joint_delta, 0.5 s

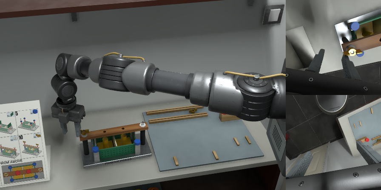R joints 155 6 -125 119 -34 45 -154, 381 -62 451, 0 0 -100, 0 100 0, 110. L joints 92 74 -126 38 -68 27 -138, 330 814 137, 0 0 -100, -29 -96 0, 44. Torso joints 847. Base. Camera -712 527 1066, 81 2 -59, 1 -100 -1

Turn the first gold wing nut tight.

R501501501502500500502500 L464459555464478488650499 B500500500
